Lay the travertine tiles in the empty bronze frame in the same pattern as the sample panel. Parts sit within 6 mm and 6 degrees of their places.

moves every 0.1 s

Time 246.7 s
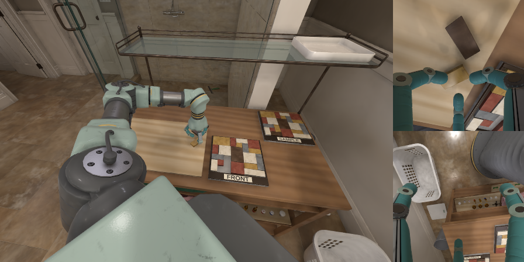C546 R610598238500600500433500574142t500418647i571541647m429541647e631552172 L505645378500600500575500566039t500528632i524486633m476487632e439570357 E547546

hold
L499506499500499500500
L499513498
L499516498
L500514499
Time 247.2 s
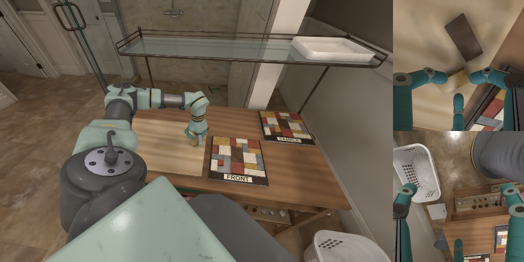C546 R610598238500600500433500574142t500418647i571541647m429541647e631552172 L505650378500600500575500566039t500528632i524486633m476487632e440572357 E547546

L500507499
L500503499
hold
hold
Lt500495500i496502500m504502500
hold
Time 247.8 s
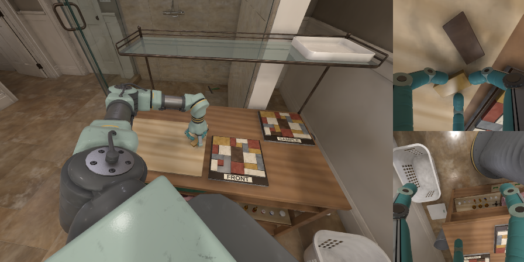C546 R610598238500600500433500574142t500418647i571541647m429541647e631552172 L505651378500600500575500566035t500525632i522487633m478487632e440573357 E547546

Lt500495500i496502500m504502500
Lt500497500i496502500m503502500
Lt500502500i498501499m501501499
Lt500500499i496503497m504502497
Lt500498498i494503496m506503496
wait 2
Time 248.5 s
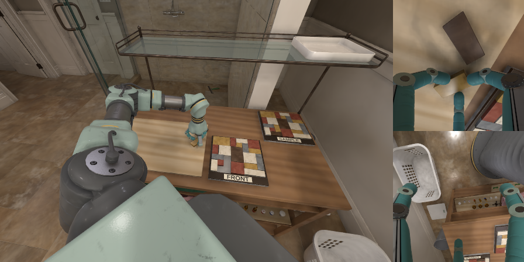C546 R610598238500600500433500574142t500418647i571541647m429541647e631552172 L505651378500600500575500566031t500524632i521489633m479489633e440573357 E547546

hold
L499492499
L500485498500499500500
L504478496501497500500
L511476490500494500500
L523480481500487500500
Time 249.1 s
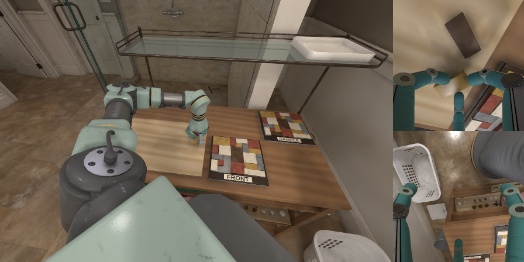C546 R610598238500600500433500574142t500418647i571541647m429541647e631552172 L506646377500600500573500569031t500524632i521489633m479489633e440571357 E547546

L534486472500481500500
L544493464500476500500
L549496460500473500500
L552498456500471500500
L551498456500471500500
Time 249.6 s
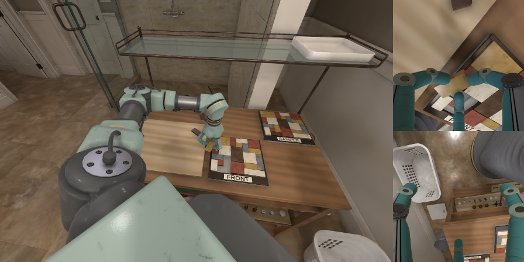C546 R610598238500600500433500574142t500418647i571541647m429541647e631552172 L524643362500600500546500589031t500524632i521489633m479489633e454576360 E547546

L547498460500473500500
L540499467500477500500
L528504476500484500500
L517508485500490500500
L507508492
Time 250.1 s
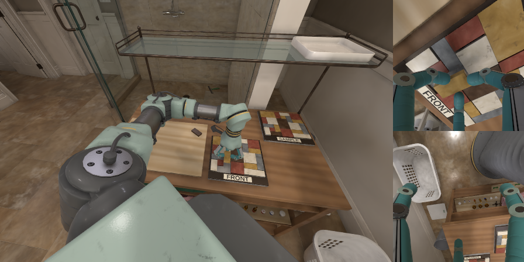C546 R610598238500600500433500574142t500418647i571541647m429541647e631552172 L539644349500600500517500599031t500524632i521489633m479489633e470583359 E547546

L502504497500498499500
hold
hold
hold
hold
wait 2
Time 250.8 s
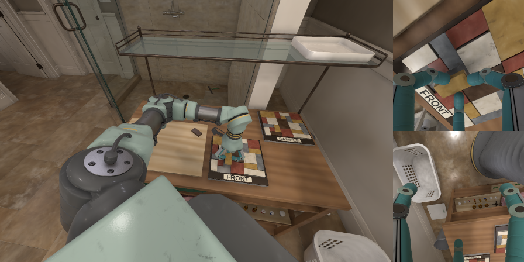C546 R610598238500600500433500574142t500418647i571541647m429541647e631552172 L540645349501600500515500599031t500524632i521489633m479489633e470584359 E547546

L499499500
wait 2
L498502500
L498506499
L498509499
L499508499
L499506501
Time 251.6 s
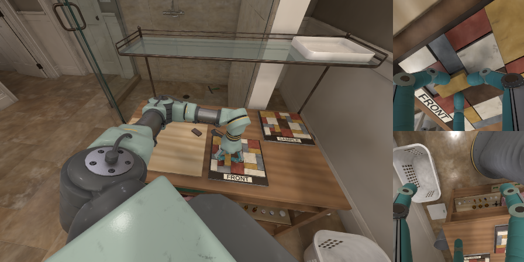C546 R610598238500600500433500574142t500418647i571541647m429541647e631552172 L540648349501600500515500599031t500524632i521489633m479489633e470585358 E547546

L499503502
L500503502
L500503501
L500503500
L499501500500500500500
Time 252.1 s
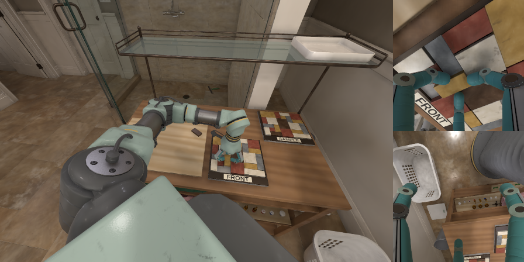C546 R610598238500600500433500574142t500418647i571541647m429541647e631552172 L540650349501600500515500599031t500523632i521489633m479489633e470586358 E547546

hold
hold
Lt500498500i495502498m505502498
Lt500499500i498501499m502501499
Lt500501500i501500500m499500500
Lt500503500i502499500m498499500
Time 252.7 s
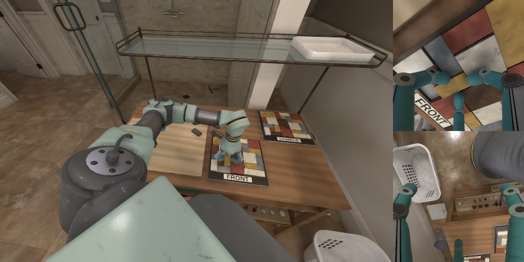C546 R610598238500600500433500574142t500418647i571541647m429541647e631552172 L540650349500600500515500599031t500523632i521489633m479489633e470586358 E547546

Lt500504500i503498500m497498500
hold
hold
Li501499500
Lm500499500
Lt500500501
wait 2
L500493499
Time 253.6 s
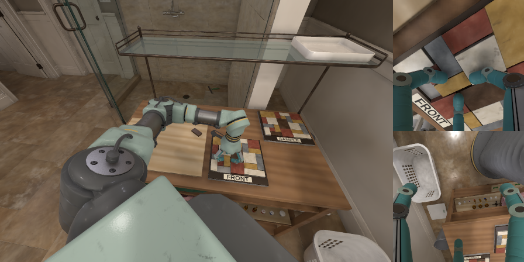C546 R610598238500600500433500574142t500418647i571541647m429541647e631552172 L540650349500600500515500599039t500527633i524487633m476486633e470586358 E547546

L499486500
L495480504500497500500
L489479511500493500500
L480485523500487500500
L471491535500480500500
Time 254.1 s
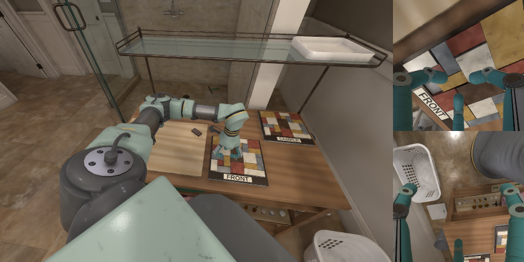C546 R610598238500600500433500574142t500418647i571541647m429541647e631552172 L537644353501600500508500600039t500527633i524487633m476486633e467582359 E547546

L462497545500474500500
L456498551500471500500
L454499554500469500500
L453499555500469501500
L454499555500469501500
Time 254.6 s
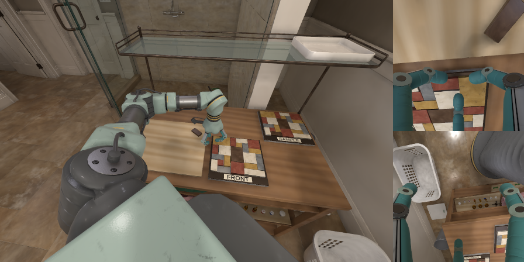C546 R610598238500600500433500574142t500418647i571541647m429541647e631552172 L520643374500600500467500594039t500527633i524487633m476486633e451579358 E547546

L455498554500469500500
L458498550501472500500
L464499542501476500500
L475502529501483500500
L484506517501489500500
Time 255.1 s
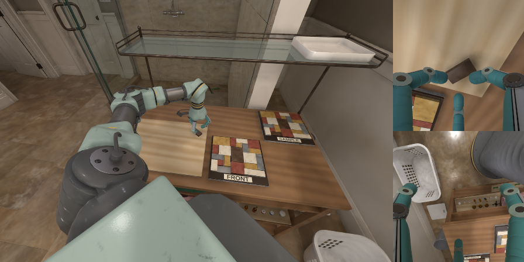C546 R610598238500600500433500574142t500418647i571541647m429541647e631552172 L504644395500600500433500575039t500527633i524487633m476486633e444577357 E547546

L493506507
L497503502
hold
hold
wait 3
L501498498
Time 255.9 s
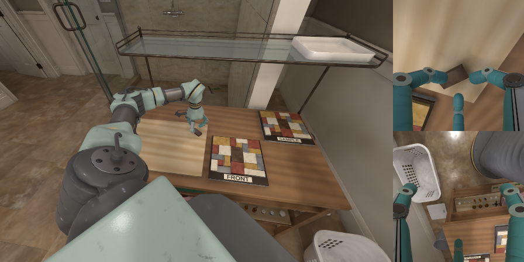C546 R610598238500600500433500574142t500418647i571541647m429541647e631552172 L502646397500600500430500572039t500527633i524487633m476486633e444578357 E547546

hold
hold
L500498499
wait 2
L499505499
L499512499500501500500
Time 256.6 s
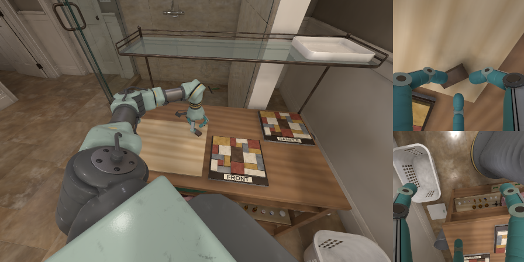C546 R610598238500600500433500574142t500418647i571541647m429541647e631552172 L502646397500600500430500572039t500527633i524487633m476486633e444578357 E547546

L499516499
L499513499
L499507499
hold
L500500498
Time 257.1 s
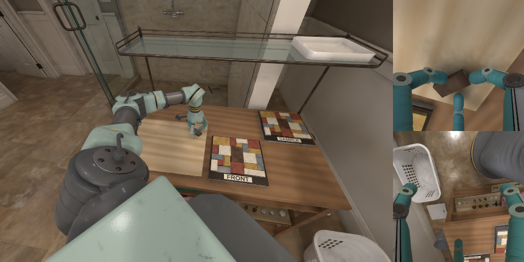C546 R610598238500600500433500574142t500418647i571541647m429541647e631552172 L502651397500600500431500572039t500527633i524487633m476486633e445580356 E547546

hold
hold
Lt500496500i496502500m504502500
Lt500495500i495502500
Li495502500m505503500
Lt500497500i496502500
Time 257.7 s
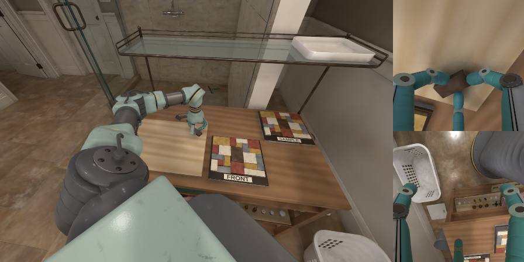C546 R610598238500600500433500574142t500418647i571541647m429541647e631552172 L502651397500600500431500572031t500523633i521488633m479488633e445580356 E547546

Lt500500499i497502498m503502498
Lt500499498i495503496m505502496
hold
hold
Lt500498499i494502497
Lm506502497
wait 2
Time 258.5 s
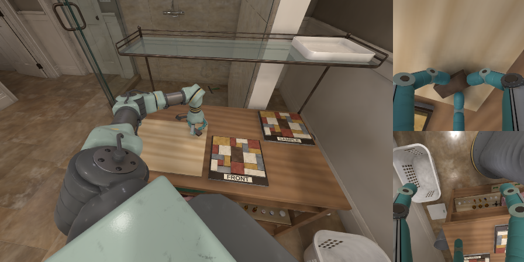C546 R610598238500600500433500574142t500418647i571541647m429541647e631552172 L502651396500600500431500572031t500523632i521489633m479489632e445580356 E547546

L499492499
L500485499500501500500
L502478495500505500500
L506476488500512500500
L512480477500525500500
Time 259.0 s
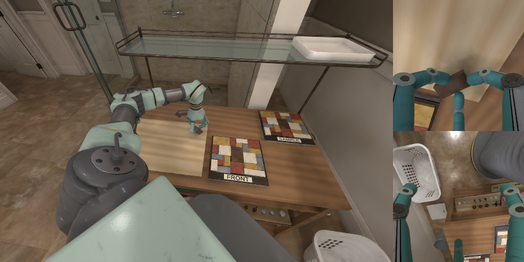C546 R610598238500600500433500574142t500418647i571541647m429541647e631552172 L503645394500600500437500578031t500523632i521489633m479489632e444578357 E547546

L519486466500538500500
L525493456499549500500i493502497
L528496451499556500500
L530498448499559500500
L530498447500560500500
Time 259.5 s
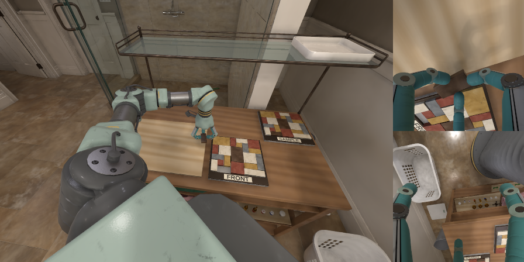C546 R610598238500600500433500574142t500418647i571541647m429541647e631552172 L514643376500600500507500600031t500523632i521489633m479489632e446576358 E547546

L530498447500560500500m506501497
L529498447500561500500
L529499447499561500500
L530499447499561500500i493502496
L530499447499560500500
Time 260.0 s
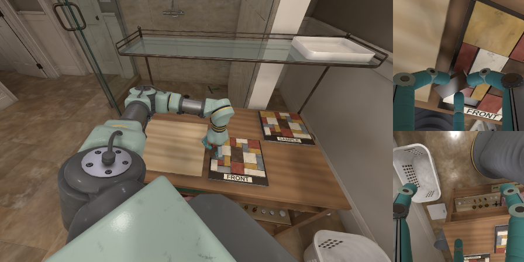C546 R610598238500600500433500574142t500418647i571541647m429541647e631552172 L527643353499600500583500556031t500523632i521489633m479489632e456576360 E547546

L529498449499559499500
L526498453500554499500
L522499460500546499500
L515504471500533500500
L509508482499520500500
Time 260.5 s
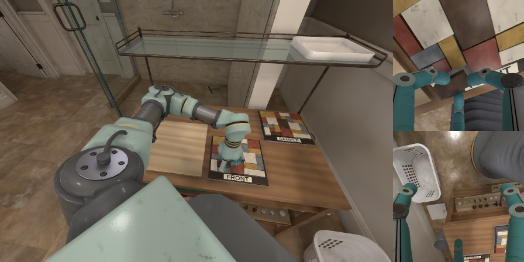C546 R610598238500600500433500574142t500418647i571541647m429541647e631552173 L536643336500600500600500490031t500523632i521489633m479489632e470576361 E547546

L503507492499509500500
hold
L499500499m507501497
hold
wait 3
L499499501t500499500i492502496
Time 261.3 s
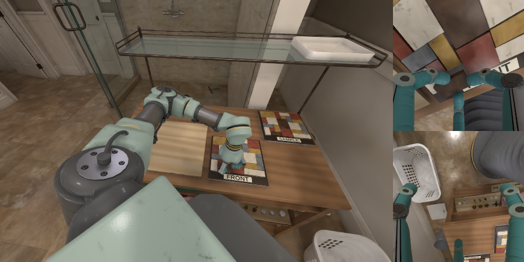C546 R610598238500600500433500574142t500418647i571541647m429541647e631552172 L537645335500600499599500485031t500523632i521489633m479489632e472577361 E547546

hold
hold
hold
L499502498501501499500
L499506498501502499500
L498509498
